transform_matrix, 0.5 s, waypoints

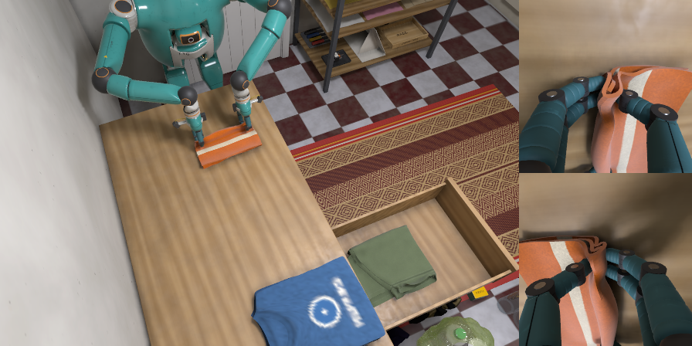R 558 -115 821, 14 0 -99, -99 2 -14, 10, tips 0 -21 145, 12 6 147, -12 5 148. L 564 84 823, 13 0 -99, 99 -1 13, 4, tips 0 12 144, 12 -8 145, -12 -10 145. Base. Camera 1502 -203 2103, -48 17 -86, 38 93 -2
right matrix: -0.025 -0.990 0.141 0.558 -1.000 0.025 -0.004 -0.115 0.001 -0.141 -0.990 0.821; gripper: 0.010; thumb: 0.000 -0.021 0.145; index: 0.012 0.006 0.147; middle: -0.012 0.005 0.148
left matrix: 0.007 0.991 0.133 0.564 1.000 -0.007 -0.001 0.084 0.000 0.133 -0.991 0.823; gripper: 0.004; thumb: 0.000 0.012 0.144; index: 0.012 -0.008 0.145; middle: -0.012 -0.010 0.145
base: 0.000 0.000 0.000

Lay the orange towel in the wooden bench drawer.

right matrix: -0.025 -0.990 0.136 0.559 -1.000 0.025 -0.005 -0.115 0.002 -0.136 -0.991 0.833; gripper: 0.001; thumb: 0.000 0.006 0.133; index: 0.012 -0.016 0.135; middle: -0.012 -0.018 0.135
left matrix: 0.007 0.992 0.129 0.565 1.000 -0.007 0.002 0.085 0.003 0.129 -0.992 0.831; gripper: 0.000; thumb: 0.000 -0.009 0.132; index: 0.012 0.008 0.137; middle: -0.012 0.008 0.137
